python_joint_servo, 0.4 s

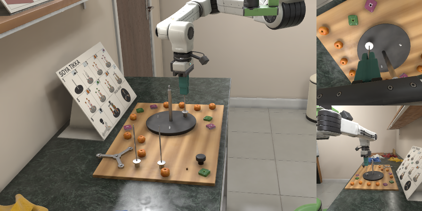R joints 54 91 -101 122 -95 81 -99, 672 35 960, 0 0 -100, 21 98 0, 3. Torso joints 444. Base. Camera 475 1347 1494, 20 -89 -41, -98 -20 -6
arm.servo_j([0.936, 1.581, -1.759, 2.128, -1.660, 1.407, -1.728])
arm.gripper.move(0.003)
torso.move(0.444)
base.move(0.000, 0.000, 0.000)

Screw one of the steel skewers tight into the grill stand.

arm.servo_j([0.949, 1.507, -1.730, 2.125, -1.708, 1.469, -0.761])
arm.gripper.move(0.000)
torso.move(0.450)
